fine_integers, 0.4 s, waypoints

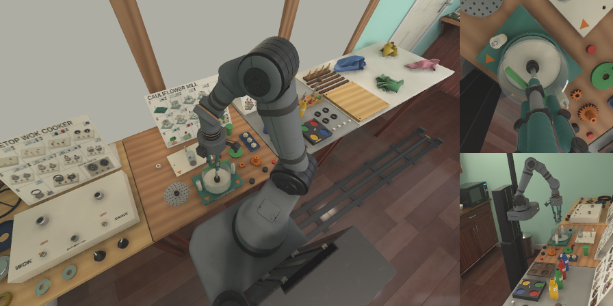R 374 -20 181, 0 1 -100, 100 -8 0, 26. Base. Head -31 55. Camera 1 131 839, 49 -29 -82, -52 -86 0
37390,-2044,18070,-23060,-21259,-90,2584,0,0,0,-5435,9659

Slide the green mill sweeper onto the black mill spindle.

37476,-2096,16770,-23110,-21303,-79,1369,2,22,1,-5419,9665
